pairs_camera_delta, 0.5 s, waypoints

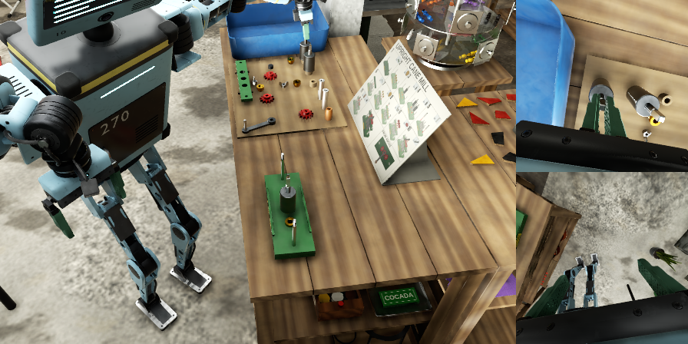R -309 73 822, 4 71 71, -63 57 -53, 110. L 199 -563 1789, 15 69 71, 10 71 -70, 9. Base. Camera 1012, -4 -71 -71

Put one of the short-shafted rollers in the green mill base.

R: position x=-1 y=+0 z=+0 | L: position x=-11 y=-63 z=-116 rotation rx=+0.1 ry=-0.6 rz=-0.2 grip=-9 | base forward=+0 left=+0 turn_left=+0.0
